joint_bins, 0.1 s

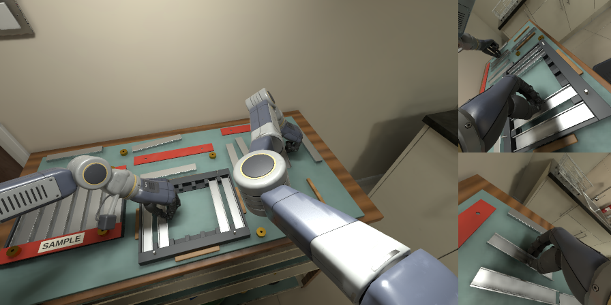R joints -22 75 78 28 -109 -79 88, 658 -249 889, 0 0 -100, 4 -100 0, 6, tips 15 36 125, 24 57 126, 7 56 126, -10 40 66, -22 39 60. L joints 57 85 -109 100 108 -43 -49, 429 143 893, 2 1 -100, -19 98 1, 0, tips 14 -40 125, 23 -53 126, 6 -53 125, -10 -43 56, -22 -42 51. Torso joints 593. Base. Camera 114 -4 1455, 69 -6 -72, -8 -100 0

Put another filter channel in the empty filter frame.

128 128 128 128 128 128 128 1 128 130 128 128 126 128 128 128 128 128 128 128 128 128 128 128 128 128 128 128 128 128 0 128 130 129 128 127 128 128 127 128 128 128 128 128 128 128 128 128 128 128
